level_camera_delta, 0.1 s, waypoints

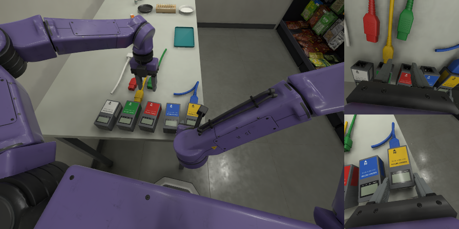R 76 500 245, 14 74 66, 98 0 -21, 63. L -103 459 410, -3 99 -16, 99 0 -16, 50. Camera 540, 0 86 51, 100 0 0

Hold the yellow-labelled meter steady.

R500503500499500500500 L588500484517502497500
